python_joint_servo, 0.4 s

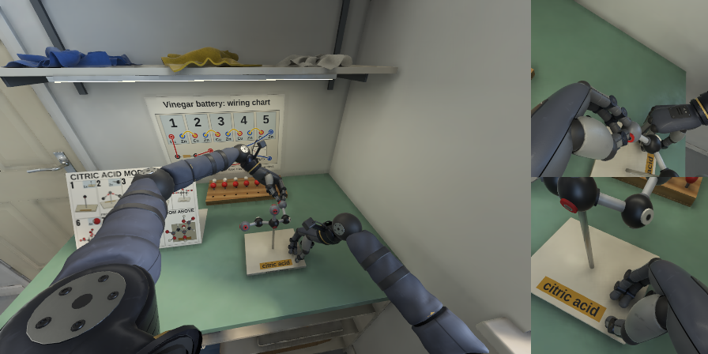R joints 56 -1 -66 72 66 -69 20, 470 179 32, -46 13 -88, 61 76 -21, 19, tips 15 29 125, 23 65 126, 6 61 122, -10 40 66, -22 39 59. L joints 76 59 -79 67 133 -75 8, 553 304 162, -49 -71 -51, -86 32 39, 0, tips 15 -42 122, 25 -59 126, 6 -54 123, -10 -42 61, -22 -40 55. Torso joints 709. Base. Head 36 34. Camera 119 54 590, 68 48 -55, 58 -81 0
right.servo_j([0.976, -0.017, -1.145, 1.251, 1.152, -1.202, 0.351])
right.gripper.move(0.019)
right.move_thumb(0.015, 0.029, 0.125)
right.move_index(0.023, 0.065, 0.126)
right.move_middle(0.006, 0.061, 0.122)
right.move_ring(-0.010, 0.040, 0.066)
right.move_little(-0.022, 0.039, 0.059)
left.servo_j([1.319, 1.036, -1.382, 1.162, 2.329, -1.303, 0.140])
left.gripper.move(0.000)
left.move_thumb(0.015, -0.042, 0.122)
left.move_index(0.025, -0.059, 0.126)
left.move_middle(0.006, -0.054, 0.123)
left.move_ring(-0.010, -0.042, 0.061)
left.move_little(-0.022, -0.040, 0.055)
torso.move(0.709)
base.move(0.000, 0.000, 0.000)
head.move(0.624, 0.589)

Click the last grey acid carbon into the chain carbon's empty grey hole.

right.servo_j([0.963, -0.016, -1.154, 1.221, 1.149, -1.201, 0.333])
right.gripper.move(0.037)
right.move_thumb(0.015, 0.028, 0.125)
right.move_middle(0.005, 0.096, 0.130)
left.servo_j([1.314, 1.019, -1.389, 1.161, 2.329, -1.323, 0.139])
left.move_thumb(0.016, -0.043, 0.122)
left.move_index(0.023, -0.053, 0.124)
left.move_middle(0.006, -0.054, 0.124)
left.move_ring(-0.010, -0.041, 0.061)
left.move_little(-0.021, -0.040, 0.055)
torso.move(0.708)
head.move(0.623, 0.590)
